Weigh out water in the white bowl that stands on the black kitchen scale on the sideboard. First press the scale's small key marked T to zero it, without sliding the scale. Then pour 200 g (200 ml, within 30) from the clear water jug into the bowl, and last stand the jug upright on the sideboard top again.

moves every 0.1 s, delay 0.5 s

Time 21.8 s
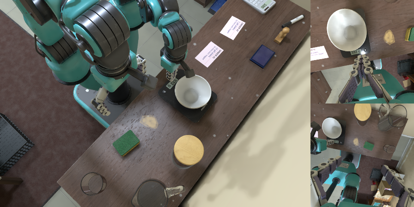C570 R476637306500600500436500423116e397590378 L510704349500600500436500423000e466590430

hold
hold
hold
hold
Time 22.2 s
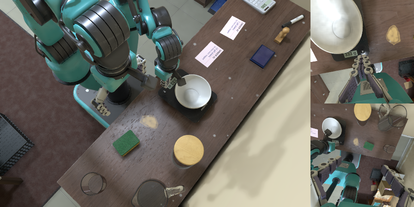C570 R476637306500600500436500423116e397590378 L506716349500600500436500423000e469591424

L498499499
hold
L497499499
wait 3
L499506500
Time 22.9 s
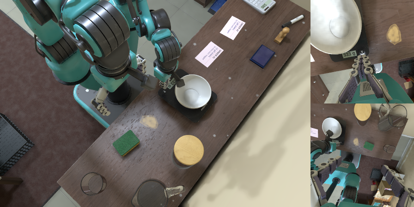C570 R476637306500600500436500423116e397590378 L505717349500600500436500423000e470592422

L499513499
L499522499
L498527499
L498526500
L498521500
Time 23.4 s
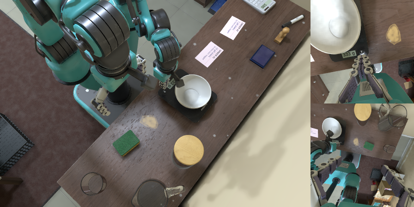C570 R476637306500600500436500423116e397590378 L505718349500600500436500423000e470592421

L499516500
L499513500
L499508500
hold
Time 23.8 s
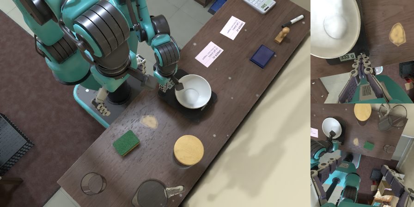C570 R476637306500600500436500423116e397590378 L505726349500600500436500423000e473594414

hold
hold
R500504497498502499500 L498494500
R501509493497504498500 L498486500
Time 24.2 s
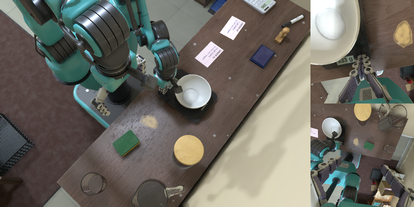C570 R476637306500600500436500423116e397590378 L505731349500600500436500423000e475596410

R504517488493508496500 L499471500
R506523483491511495500 L500458501500500500509
R508530479488514493500 L506447504499500501500
R509534475486516493500 L514444510497500502528
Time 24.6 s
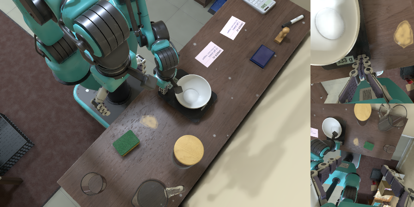C570 R476638306500600499435499424116e396590378 L505731349500600500436500423000e475596410

R510536474485517492500 L527453517494500504500
R511536473485518492500 L539465525492500506528
R511536473485518492500 L548480530491499507500
R511537473485518492500 L553491533490499507531
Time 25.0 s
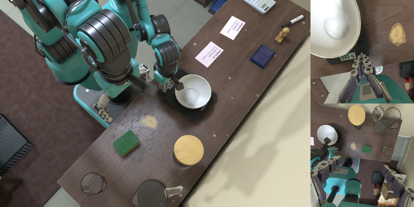C570 R478644302503600492428497430116e395591379 L505721349499600500436500423001e472593417

R510537473485517492500 L555497533490500507500
R510537474485517492500 L555499534490500508532
R510536474485517492500 L555500534490500508500
R510536474485518492500 L554500534490500508528
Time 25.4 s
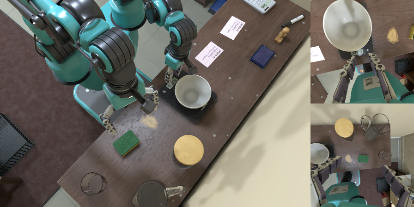C570 R483658292509595471414493450116e394591380 L518705357492599492436489424049e466590433

R509534475486517492500 L551500532491500507500
R508530478488515493500 L546500529492500506513
R506524483490511495500 L536500523494500504500
R504517488493508496500 L525500517496500503500
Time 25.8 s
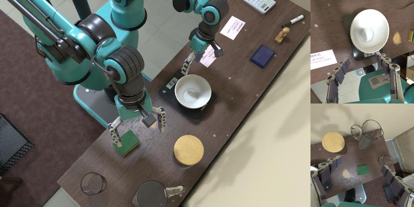C570 R487671282509588453405494470116e397590376 L537705368482596480438473426093e473591432

L513499509
hold
R498500499
R498500499500500500500
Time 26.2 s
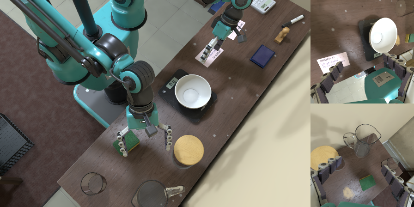C570 R490681275506580440401498487116e404590371 L552705377475592470441461429116e482593430

hold
hold
R499503494497500500500
R500508486494500500500
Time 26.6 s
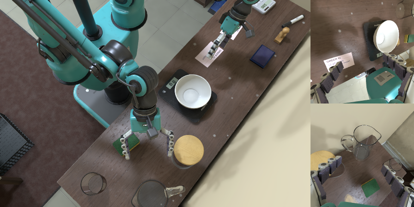C570 R491684273505577436400500493116e409590368 L557705381473591468442458431116e488594430

R501516475490500499500
R502523465487501499500
R502527459484501498500
R502528457484500499500
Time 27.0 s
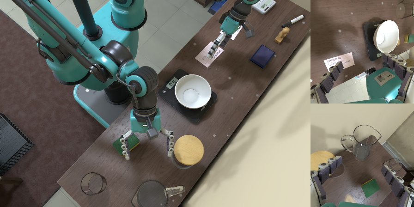C570 R491685273505577436400500493116e409590368 L557705381473591468442458430116e488594430

R502528457488500499500
R501528459
R501525464
R500521470499500500500
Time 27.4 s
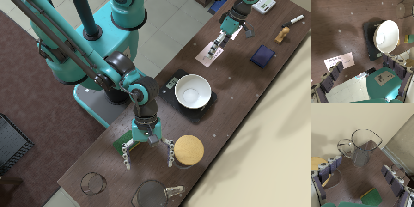C570 R492690264505568427400500493116e416591363 L557705381473591468442458430116e488594430

R500515477
R499512483
R499507489
hold
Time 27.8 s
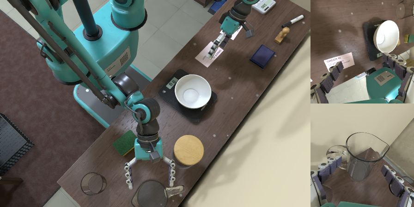C570 R493701248505558418400500493116e432597347 L557705380473591468442458430116e488594430

hold
R499499500500500500460
R499500500500500500460
R499500500500500500460
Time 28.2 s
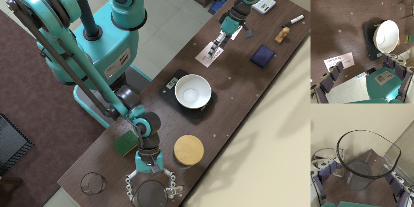C570 R494706241505557418400500493116e436601341 L557705381473591468442458430116e488594430

R499500500500500500460
R497500499500500500460
R497500499500500500490 L498499500
R497500499500500500490
R497500499500500500490
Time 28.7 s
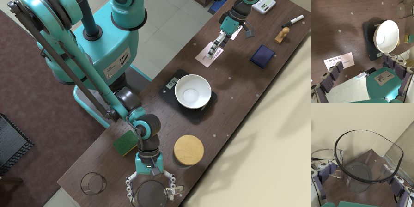C570 R494706240505557418400500493114e436601341 L557705381473591468442458430116e488594430

hold
hold
hold
hold
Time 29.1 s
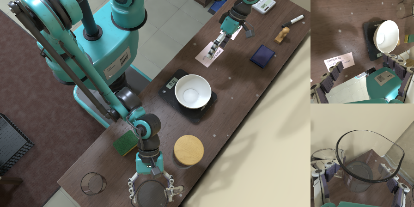C570 R494706241506557418400500493104e436601341 L557705381473591468442458430116e488594430

R498493499
R497484500
R496469503501499499500
R494456511501496498500
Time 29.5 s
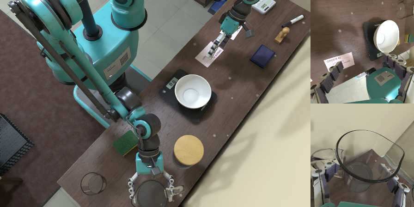C570 R494706241506557418400500493104e436601341 L557705381473591468442458430116e488594430

R487449524502490497500
R481453536503485495500
R476459543504481494500
R473464546504480494500
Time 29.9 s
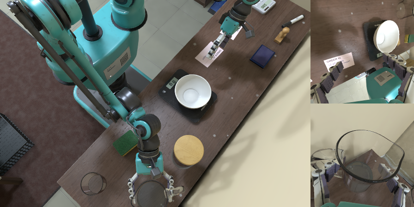C570 R494705240505558418400500493104e434599343 L557705380473591468442458430116e488594430

R473466547504479494500
R474467547504479493500
R474467547505479493500
R473467547505479493500
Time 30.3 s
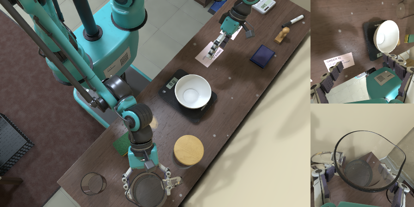C570 R490689249518561423402504481103e415591360 L557705381473591468442458430116e488594430

R472467547505479493500
R473467547505479493500
R475469546505479493500
R478472547505479493500
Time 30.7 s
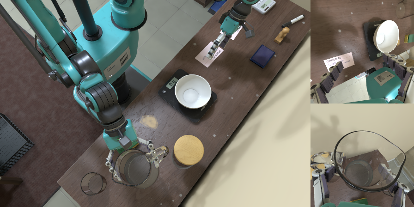C570 R482679265541563434411513457103e395591384 L557705381473591468442458430116e488594430

R483477547506479493500 L499499500
R488482548508479494500
R494488549509479495500
R499494549510479496500
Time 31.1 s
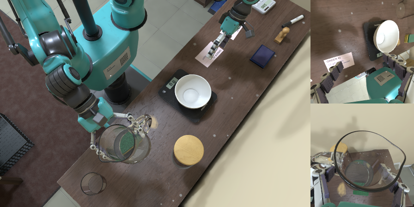C570 R473668282560564452426522437103e389599407 L557705381473591468442458430116e488594430

R505502550510479497500
R511509550511479497500
R517516550512479499500
R521521550513479500500
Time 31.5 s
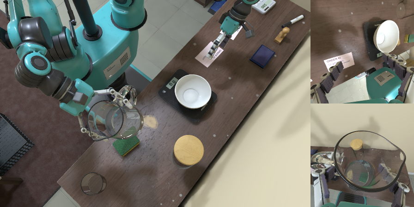C570 R468662298573563474445532423103e394604417 L557705381473591468442458430116e488594430

R524526549513479501500
R527528549513479501500
R528530549513479502500
R528530549514479503500
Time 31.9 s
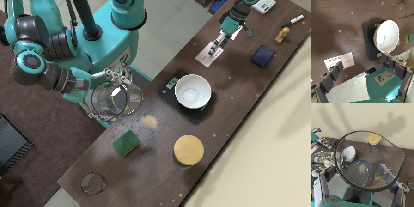C570 R470663313578562496464540416103e394604418 L557705381473591468442458430116e488594430

R528530548514480503500
R528530548514480503500
R528530548513479503500
R528530548513479504500
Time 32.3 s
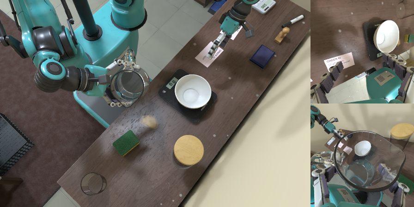C570 R481675332575561526486552416103e389597402 L557705381473591468442458430116e488594430

R528530548513479504500
R528530546514480504500
R527528540515481505500
R526525530516484507500
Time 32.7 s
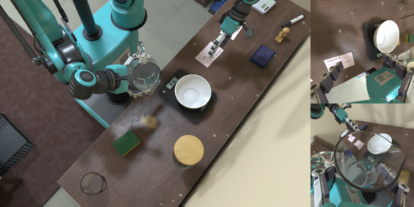C570 R492687349565557550504564423103e399590377 L557705381473591468442458430116e488594430

R522519515517489510500
R516512501516494511500
R510505494513497510500
R506501492510499508500
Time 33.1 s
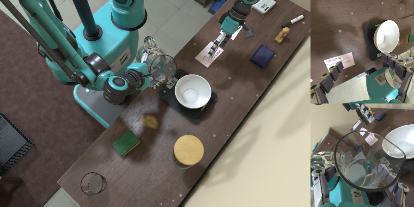C570 R503698365549551571519574435103e424593356 L557705381473591468442458430116e488594430

hold
R500498498504500503500
hold
hold
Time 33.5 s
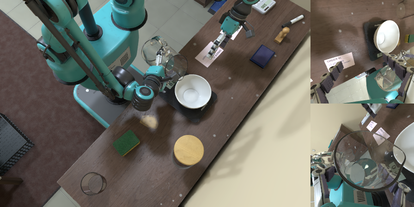C570 R511705370535541584518585451103e442602345 L558705381473591468442458430116e488594430

hold
hold
hold
hold
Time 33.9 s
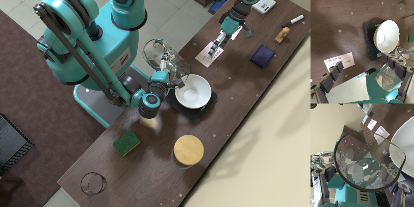C570 R512706368532538587514588455103e445604343 L557705381473591468442458430116e488594430

hold
hold
hold
hold
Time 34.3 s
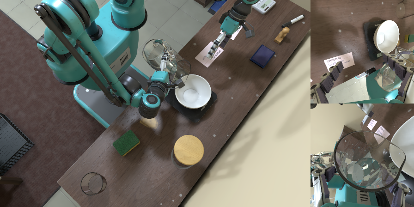C570 R512706368532538587514588456103e445604343 L557705381473591468442458430116e488594430

hold
hold
hold
hold
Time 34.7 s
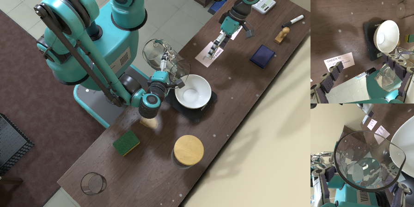C570 R512706368532538587514588456103e445604343 L557705381473591468442458430116e488594430

hold
hold
hold
hold
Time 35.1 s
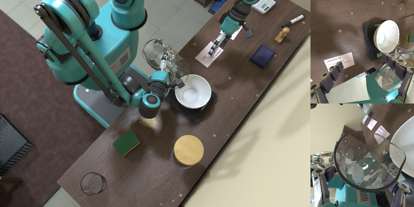C570 R512706368532538587514588456103e445604343 L557705381473591468442458430116e488594430

hold
hold
hold
hold
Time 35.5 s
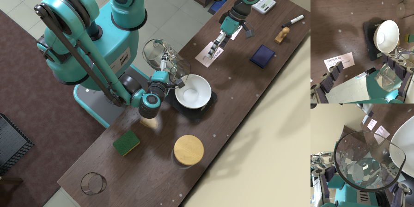C570 R512706368532538587514588456103e445604343 L557705381473591468442458430116e488594430

R500495500504500503500
R502493501505500505500
R504492502507501507500
R505491501508501508500
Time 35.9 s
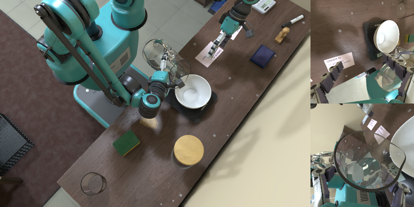C570 R512706368532538587514588456103e445604343 L557705381473591468442458430116e488594430

R504491501509501508500
R503491500508501508500
R502493500507501507500
R501494500506500505500
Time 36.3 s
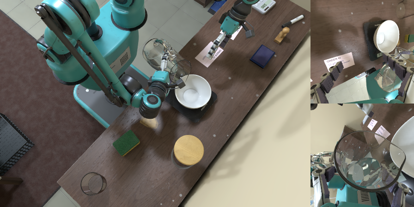C570 R513705369531537587512590458103e445604343 L557705381473591468442458430116e488594430

R500495499506500504500
R499496499505500503500
R498496499504500503500
R498496499504500502500
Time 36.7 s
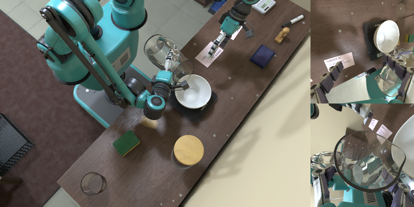C570 R515703369530533590505593464103e447605343 L557705381473591468442458430116e488594430

hold
R499496499503500502500
hold
R498496499503500502500
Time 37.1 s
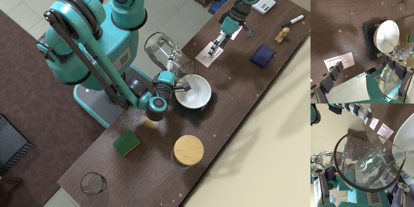C570 R515703369528530591501595469103e448607342 L557705381473591468442458430116e488594430

hold
R498497499503500502500
hold
R499497499503500502500
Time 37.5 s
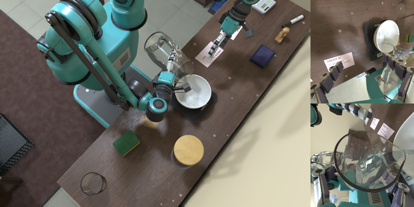C570 R515702369528529592500595470103e449607341 L557705381473591468442458430116e488594430

hold
hold
R498496499
R498496499503500502500
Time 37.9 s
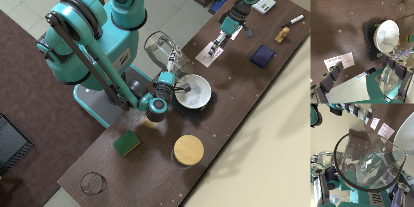C570 R515702369528528592499596471103e449607341 L557705381473591468442458430116e488594430

hold
hold
hold
hold
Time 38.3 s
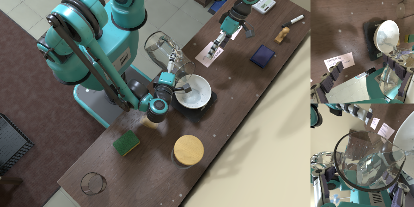C570 R516702369528528592499596472103e449608341 L557705381473591468442458430116e488594430

R498496500503500502500
hold
hold
hold
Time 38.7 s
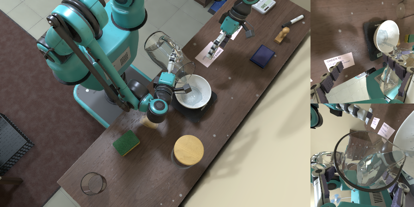C570 R516702369528527592498596472103e449608341 L557705381473591468442458430116e488594430

hold
hold
R498497499
R497496499
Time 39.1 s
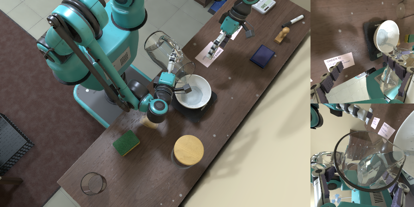C570 R516702369527527592497596473103e449608341 L557705381473591468442458430116e488594430

hold
hold
hold
hold
